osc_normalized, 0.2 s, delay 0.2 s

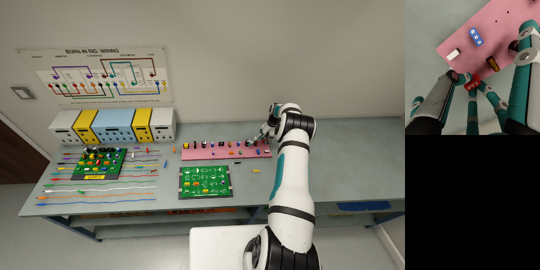R 718 -244 56, 0 0 -100, 100 1 0, 12, tips 0 -14 146, 110 -36 132, 8 12 146, -8 12 146, -109 -36 132. Base. Camera 23 182 922, 66 -3 -75, -4 -100 0

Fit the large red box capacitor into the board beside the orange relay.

[-0.172, 0.261, 0.044, -0.001, -0.002, 0.259, 1.00, 0.000, 0.000, 0.000, -0.018, 0.006, 0.015, 0.000, 0.000, 0.000, 0.000, 0.000, 0.000, 0.019, 0.006, 0.016, 0.000, 0.000, 0.000]
